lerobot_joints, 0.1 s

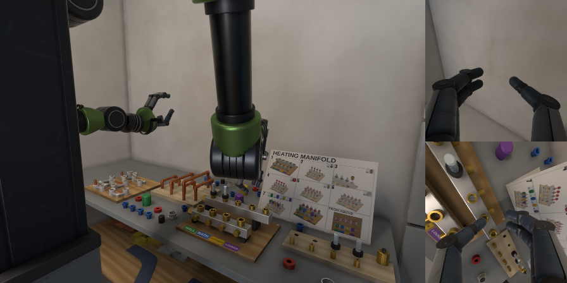R joints -18 14 86 17 -111 40, 556 -52 171, 39 -2 -92, 87 -33 37, 33, tips 0 -26 145, 12 25 147, -12 24 147. L joints 0 -50 142 2 -15 -2, 394 221 479, 88 0 47, 47 0 -88, 44, tips 0 31 145, 12 -30 147, -12 -30 147. Torso joints 840. Base. Camera -195 -395 481, 81 56 -17, 57 -82 0
{"right_j1.pos": -18.4, "right_j2.pos": 14.4, "right_j3.pos": 86.2, "right_j4.pos": 16.7, "right_j5.pos": -110.7, "right_j6.pos": 40.0, "right_grip.pos": 26, "right_thumb_x.pos": 0.0, "right_thumb_y.pos": -25.7, "right_thumb_z.pos": 145.5, "right_index_x.pos": 11.5, "right_index_y.pos": 24.5, "right_index_z.pos": 147.0, "right_middle_x.pos": -11.5, "right_middle_y.pos": 24.3, "right_middle_z.pos": 147.0, "left_j1.pos": 0.3, "left_j2.pos": -49.6, "left_j3.pos": 142.2, "left_j4.pos": 1.6, "left_j5.pos": -14.7, "left_j6.pos": -1.6, "left_grip.pos": 35, "left_thumb_x.pos": 0.0, "left_thumb_y.pos": 31.5, "left_thumb_z.pos": 145.4, "left_index_x.pos": 11.5, "left_index_y.pos": -30.0, "left_index_z.pos": 146.7, "left_middle_x.pos": -11.5, "left_middle_y.pos": -30.0, "left_middle_z.pos": 146.7, "t1.pos": 839.8, "forward.pos": 0.0, "left.pos": 0.0, "turn_left.pos": 0.0}

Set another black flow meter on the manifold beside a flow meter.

{"right_j1.pos": -14.9, "right_j2.pos": 11.3, "right_j3.pos": 88.8, "right_j4.pos": 1.6, "right_j5.pos": -112.6, "right_j6.pos": 9.1, "right_grip.pos": 27, "right_thumb_x.pos": 0.0, "right_thumb_y.pos": -26.1, "right_thumb_z.pos": 145.6, "right_index_x.pos": 11.5, "right_index_y.pos": 25.0, "right_index_z.pos": 147.1, "right_middle_x.pos": -11.5, "right_middle_y.pos": 24.8, "right_middle_z.pos": 147.1, "left_j1.pos": 0.4, "left_j2.pos": -49.6, "left_j3.pos": 142.2, "left_j4.pos": 1.7, "left_j5.pos": -14.8, "left_j6.pos": -1.7, "left_grip.pos": 35, "left_thumb_x.pos": 0.0, "left_thumb_y.pos": 31.7, "left_thumb_z.pos": 145.4, "left_index_x.pos": 11.5, "left_index_y.pos": -30.3, "left_index_z.pos": 146.8, "left_middle_x.pos": -11.5, "left_middle_y.pos": -30.3, "left_middle_z.pos": 146.8, "t1.pos": 839.8, "forward.pos": -0.1, "left.pos": -0.1, "turn_left.pos": 0.0}
